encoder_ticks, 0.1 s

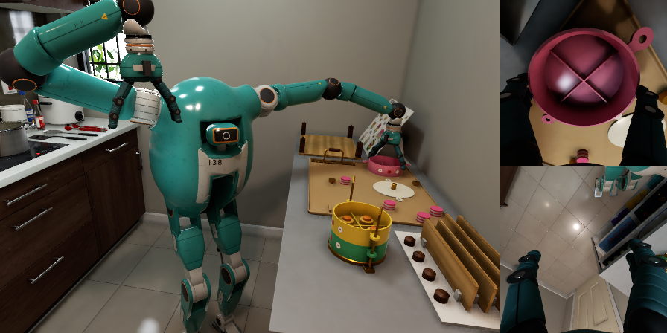R joints 109 95 -56 119 129 -113 -31, 288 -301 357, 0 0 -100, 0 100 0, 126, tips 0 -75 146, 12 74 147, -12 74 147. L joints 47 99 -72 50 -57 71 -45, 288 763 48, 0 0 -100, 100 -5 0, 126, tips 0 84 140, 12 -82 142, -12 -82 142. Torso joints 481. Base. Camera 1010 -508 519, -76 54 -36, 57 82 3
3287,3130,1413,3401,3511,766,1695,126,0,-75,146,12,74,147,-12,74,147,2577,3177,1227,2615,1400,2860,1541,126,0,84,140,12,-82,142,-12,-82,142,481,0,0,2048

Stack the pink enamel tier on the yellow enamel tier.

3287,3130,1414,3401,3511,766,1695,126,0,-75,146,12,74,147,-12,74,147,2577,3177,1227,2614,1400,2860,1541,126,0,63,148,12,-66,148,-12,-66,148,481,0,0,2048
